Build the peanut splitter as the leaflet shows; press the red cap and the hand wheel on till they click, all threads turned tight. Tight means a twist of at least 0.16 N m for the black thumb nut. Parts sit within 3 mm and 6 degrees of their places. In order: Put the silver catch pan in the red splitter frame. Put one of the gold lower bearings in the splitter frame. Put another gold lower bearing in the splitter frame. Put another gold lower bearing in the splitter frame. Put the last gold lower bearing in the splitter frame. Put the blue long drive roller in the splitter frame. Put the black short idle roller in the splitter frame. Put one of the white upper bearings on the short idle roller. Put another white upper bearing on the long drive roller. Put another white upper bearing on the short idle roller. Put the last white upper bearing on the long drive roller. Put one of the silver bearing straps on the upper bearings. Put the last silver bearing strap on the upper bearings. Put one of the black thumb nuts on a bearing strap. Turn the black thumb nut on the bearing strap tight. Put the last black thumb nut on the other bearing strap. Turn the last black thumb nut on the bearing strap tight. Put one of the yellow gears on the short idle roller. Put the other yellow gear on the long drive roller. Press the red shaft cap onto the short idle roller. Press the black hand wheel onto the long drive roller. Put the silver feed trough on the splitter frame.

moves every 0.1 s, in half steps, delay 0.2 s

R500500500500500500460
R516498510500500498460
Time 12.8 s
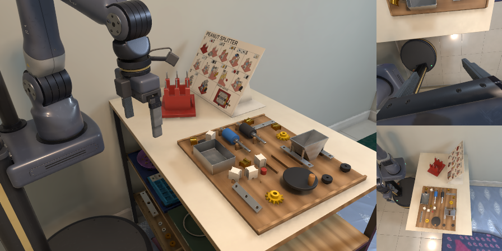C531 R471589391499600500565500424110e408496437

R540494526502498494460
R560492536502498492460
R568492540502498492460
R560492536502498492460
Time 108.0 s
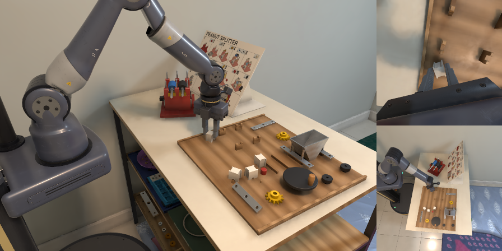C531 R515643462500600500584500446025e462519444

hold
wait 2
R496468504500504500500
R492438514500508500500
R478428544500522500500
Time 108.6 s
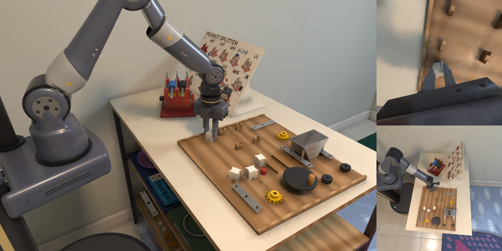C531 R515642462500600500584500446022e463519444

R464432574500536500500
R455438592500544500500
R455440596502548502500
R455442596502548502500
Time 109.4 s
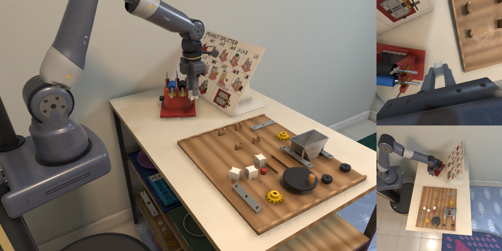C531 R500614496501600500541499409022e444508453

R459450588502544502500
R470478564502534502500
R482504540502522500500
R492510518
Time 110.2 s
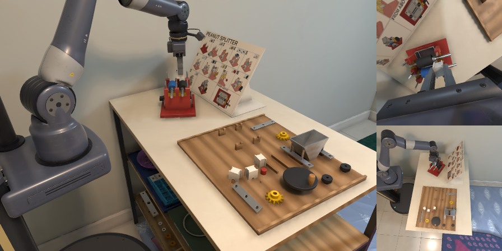C531 R489605520501600500502500400022e437509463

hold
hold
R502500496
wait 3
R502516498
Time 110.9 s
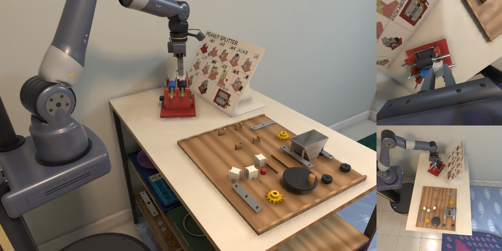C531 R489605520501600500502500400022e437509463

R506536500
R504544500
R502542498
R500534498
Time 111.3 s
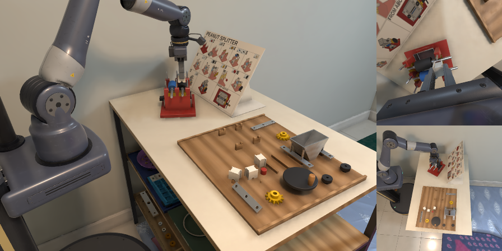C531 R490610520501600499502499400022e439511464

R500526498
R498524498
R500524498
R500512498
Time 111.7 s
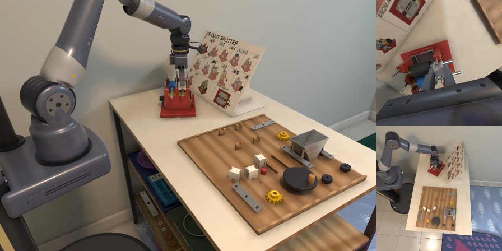C531 R490618520500600500502500400022e441513466

hold
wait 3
R500500498500500500510
R500500498500500500508
hold
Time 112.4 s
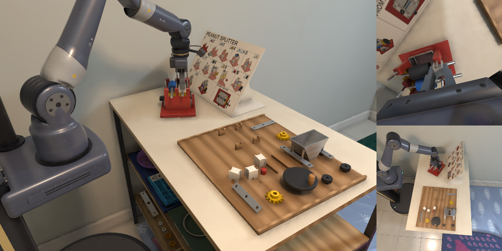C531 R490620520501600500502500400022e442514467

hold
R500490498
R500476498
R498462498
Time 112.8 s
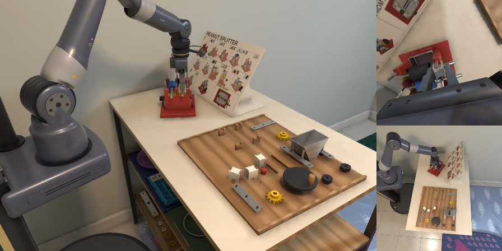C531 R490620520501600500502500400030e442514467

R498452498
R498450498
R500452498
R498466498
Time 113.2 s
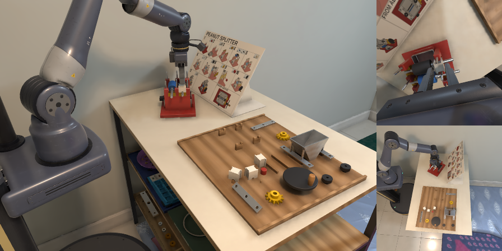C531 R490612520501600500502500400030e439511464

hold
R500496498
hold
hold
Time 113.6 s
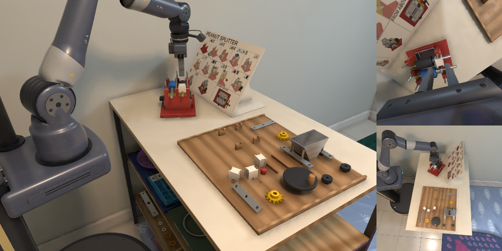C531 R490606520501600500502500400030e438510463

R508504468500504500508
R520510438500510500500
R531514412500514500500
R535516398500514500500
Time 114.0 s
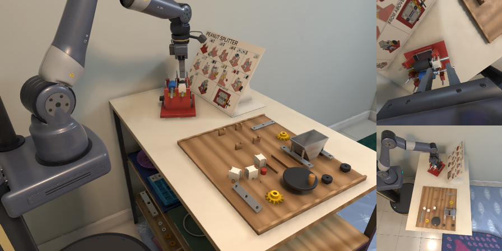C531 R492607515501600499499499400038e438509462

R537516390500516500500
R539518388500516500500
R539518388500516500500
R539518386500518500500
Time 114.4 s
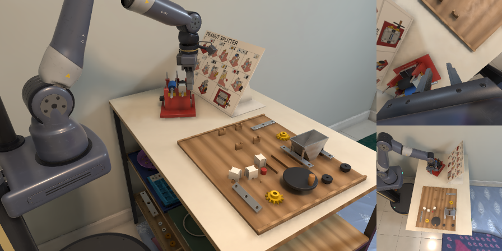C531 R500611493500600500488500401038e440506453

R539516388500518498500
R537518388498516498500
R539518388498516500500
R539518388500516500500
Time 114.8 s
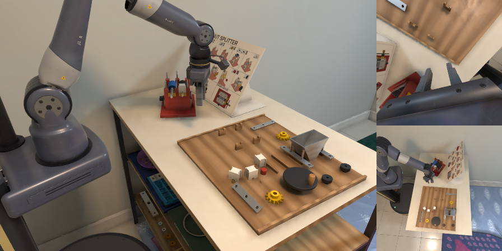C531 R508615469500600500475501403038e444505443

R539518390500516500500
R537518388498518500500
R539518390498518500500
R539518390500516500500
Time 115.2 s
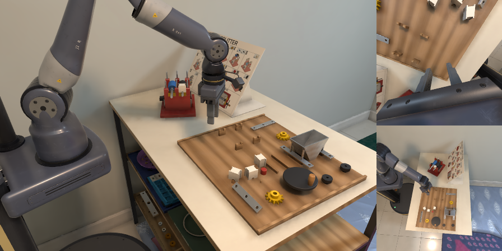C531 R517619444500600501463500407038e450507433

R537518390500516498500
R535522396498516498500
R528536420498512500500
R520550444500508500500
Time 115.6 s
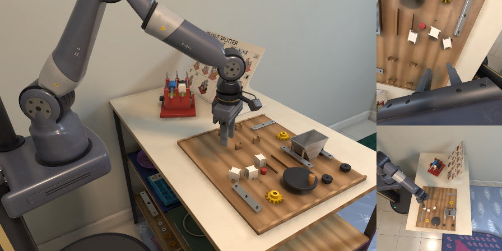C531 R526624420500600501451501413038e457511423

R510552470
R502546488498502498500
R500526498
hold
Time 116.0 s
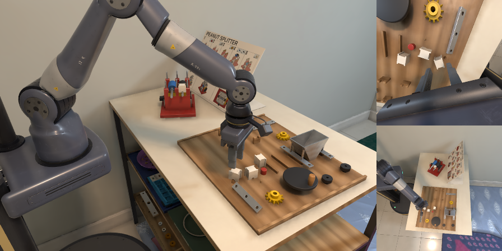C531 R529634409500600501447501415038e465519416

R498498502500500500500
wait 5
R498498502
hold
R498500502
